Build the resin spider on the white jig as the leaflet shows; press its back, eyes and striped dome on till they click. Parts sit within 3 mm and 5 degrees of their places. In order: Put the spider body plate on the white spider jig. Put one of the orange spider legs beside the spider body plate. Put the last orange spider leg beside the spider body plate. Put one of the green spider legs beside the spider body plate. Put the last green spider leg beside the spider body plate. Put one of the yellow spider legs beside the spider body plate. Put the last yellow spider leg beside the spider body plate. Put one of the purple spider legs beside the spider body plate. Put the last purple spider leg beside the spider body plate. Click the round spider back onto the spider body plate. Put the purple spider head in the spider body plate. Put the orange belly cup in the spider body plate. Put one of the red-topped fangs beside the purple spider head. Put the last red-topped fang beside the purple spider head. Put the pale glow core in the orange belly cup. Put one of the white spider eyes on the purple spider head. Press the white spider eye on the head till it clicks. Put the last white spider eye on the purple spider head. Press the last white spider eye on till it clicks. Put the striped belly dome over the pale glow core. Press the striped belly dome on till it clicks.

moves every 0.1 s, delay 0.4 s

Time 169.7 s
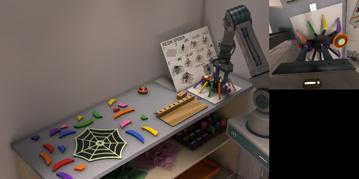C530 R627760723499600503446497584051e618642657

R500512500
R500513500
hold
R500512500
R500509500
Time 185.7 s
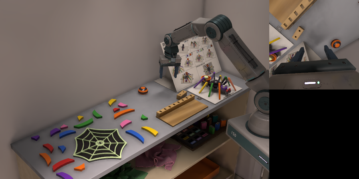C530 R548750719496600508401497484071e594652649

R471520509501492500500
R484524505501495500500
R494524503501497500500
R500518501
R501512500500499501500
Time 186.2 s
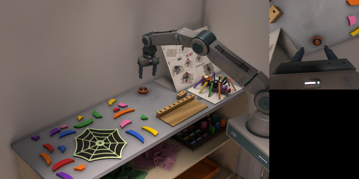C530 R521752724496599509409500459071e582673656

R500506500
hold
R500501500
hold
hold
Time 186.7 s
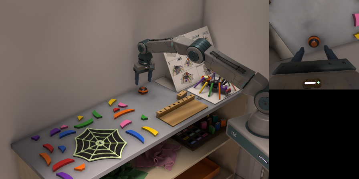C530 R517762726496599510411501454071e579683659

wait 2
R500505500
R500511500500500499500
R500519500
R500522500
R500522500
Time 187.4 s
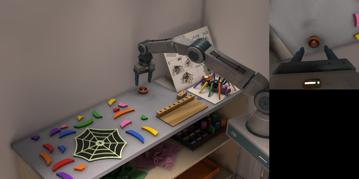C530 R517763726495599510412500453071e579683659

R500519500
R500515500
R500509500
R500504500
hold
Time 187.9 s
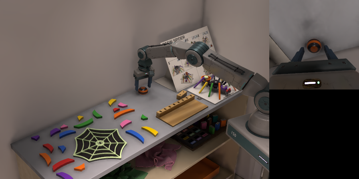C530 R517773726496599510412501453071e578687660

hold
hold
R501500500500499500460
R501500500500499500460
R500500500500500500460
R500500500500500500490
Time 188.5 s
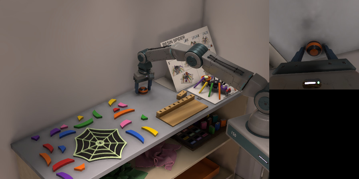C530 R517776726496599510412501453071e577690660

R500495500500501500490
R500486500500501500490
R507478494500504500500
R521475484500507500500
R538477474500512500500
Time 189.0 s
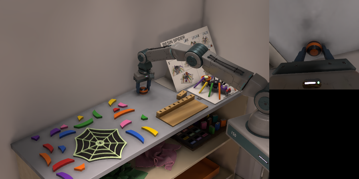C530 R517776726496599510412501453057e577690660

R550482467500517500500
R558487468499521500500
R563488475499523499500
R566488485499524499500
R567488495500526499500e526467489
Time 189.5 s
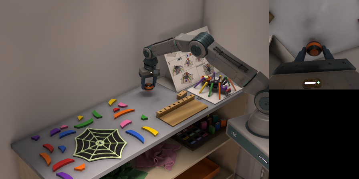C530 R527766719497599511406500465057e580673654

R567488503500527499500
R567487510500527499500
R565487516499527500500
R563487522499527500500
R561487529500526500500
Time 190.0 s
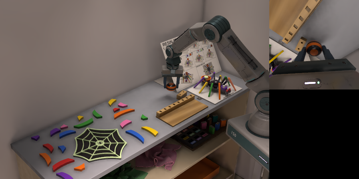C530 R558760710501599511400500506057e592650643

R556488536500524499500
R549489542500522499500
R540492547500520499500
R532497547500517500500
R525502543500513500500
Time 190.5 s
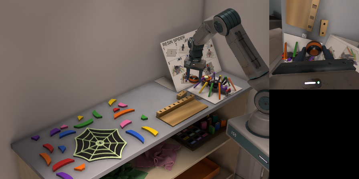C530 R591753720505599509413500550057e603642645

R519510532500509500500
R511518518501505500500
R504520507501503500500
R500516501
R500510500
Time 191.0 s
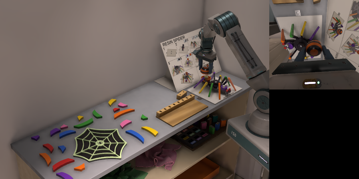C530 R608751741508599506432501573057e606650659

R500505500
R500502500
hold
hold
hold
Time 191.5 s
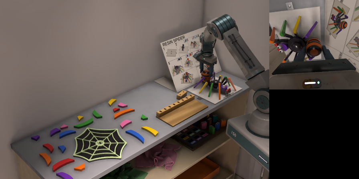C530 R610759744509599507435501576057e605656665

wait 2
R500501499
R501503499
R501504499501500500500
R501505499
R500504499
R500504500
R500504500
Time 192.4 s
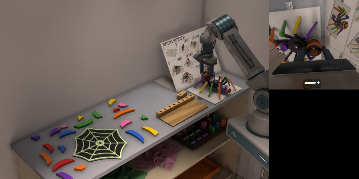C530 R610760744509599506435501576057e605656665

R500504500
hold
R500501500
hold
hold
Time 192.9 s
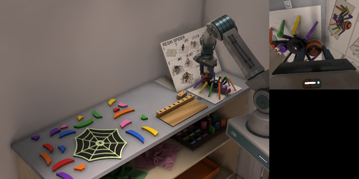C530 R611762744509599507435500576057e605657665

R500500500500500500514
hold
hold
hold
R500496500
R500489500
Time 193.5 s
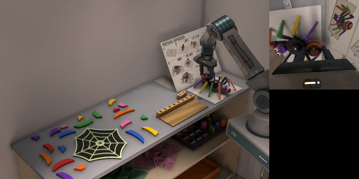C530 R611763744509599507435500576070e605657666

R501480499500500502500
R503473496501500504500
R507476492502499507500
R512487487503499510500
R514499485503499511500
R513505487503499509500
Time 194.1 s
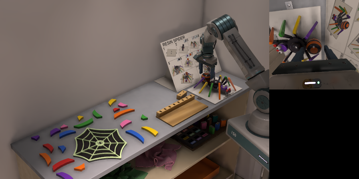C530 R611759744508599507435500576071e606655664

R508508491502499507500
R503510496501500504500
R501511499
R499510499500500501500
R499509499
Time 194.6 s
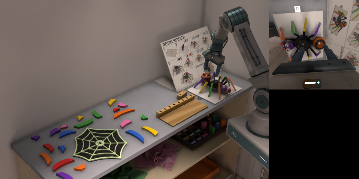C530 R616754738493599512435486575071e617644660

R500508500
R501510500
R501513499
R500516499
R500519500
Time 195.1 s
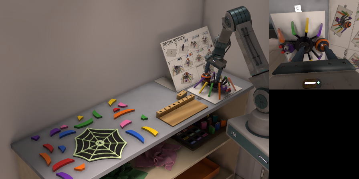C530 R616759737488598514435482574071e620644661

R500520500
hold
R500518500
R500513500
R500508500
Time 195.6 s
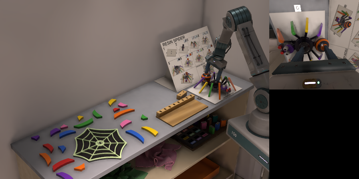C530 R617759737487598515436481574072e620645662

R500503500
R500498500
R500495500
R500494500
hold
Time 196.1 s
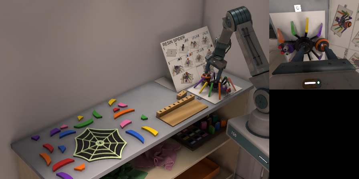C530 R616759737488598514436481574072e620645662

hold
hold
R500493499500500499519
R500485498499500499500
R501474493498500498500
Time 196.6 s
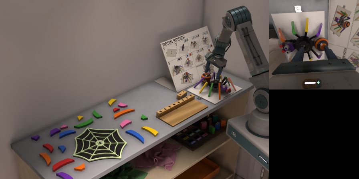C530 R616757737488598513435482574071e620644661

R502468486496500497500
R501464480495500495500
R501464477494500494500
R501467479494500495500
R502472481495500496500
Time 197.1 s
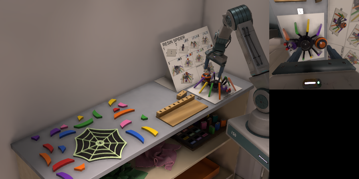C530 R617750736490599512435485575090e619642658

R502482485496500497500
R500491488497500497500
R500500494
R500504498
hold
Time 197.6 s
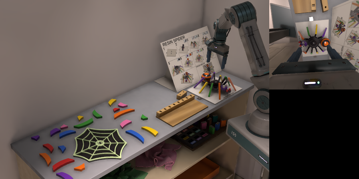C530 R617734725498600503434497575090e619635646

R500503500
hold
hold
hold
hold
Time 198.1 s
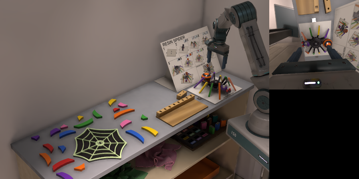C530 R617734723500600501434500575090e619634645

hold
hold
hold
hold
hold
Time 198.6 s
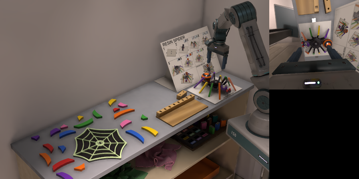C530 R617734723500600501434500575090e619634645

hold
hold
hold
hold
hold
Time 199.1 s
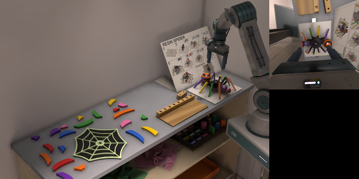C530 R617734723500600501434500575090e619634645

done
